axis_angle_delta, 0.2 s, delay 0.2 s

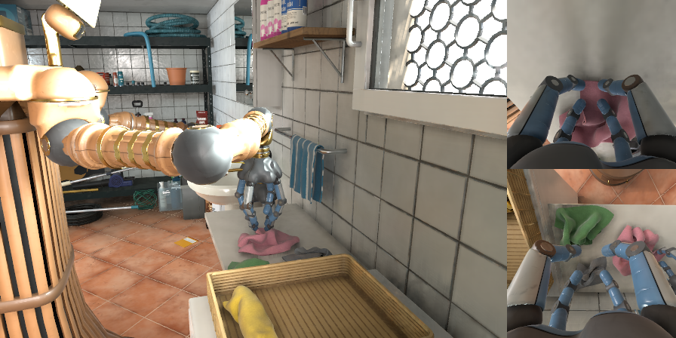R 586 -250 199, 0 0 -100, 74 67 0, 59, tips 0 -40 179, 40 0 179, 0 39 179, -40 0 179. L 689 43 29, 0 0 -100, 90 43 0, 41, tips 0 30 179, 30 0 179, 0 -31 179, -30 0 179. Base. Camera 253 -1242 611, 29 92 -25, 95 -30 -1

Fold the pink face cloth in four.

right position: 0.0 0.0 0.0; gripper: 6.0; thumb: 0.0 0.0 0.0; index: 0.0 0.0 0.0; middle: 0.0 0.0 0.0; ring: 0.0 0.0 0.0
left position: 0.0 -0.2 -0.8; rotation: 0.00 -0.09 -1.00 1.1; thumb: 0.0 0.0 0.0; index: 0.0 0.0 0.0; middle: 0.0 -0.1 0.0; ring: 0.0 0.0 0.0
base: 0.0 0.0 0.0
